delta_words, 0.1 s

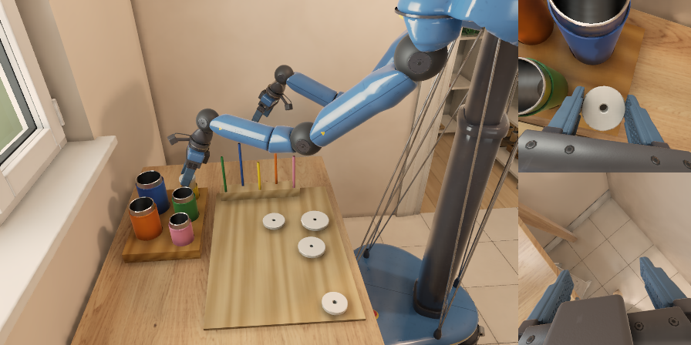R -31 703 1488, -45 87 18, 47 6 88, 94. L -286 715 1074, -45 89 -6, -14 0 99, 55. Base. Camera 1587, -3 55 83, 100 5 0

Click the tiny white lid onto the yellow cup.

R right 0 L down 8 open 15 B500500500
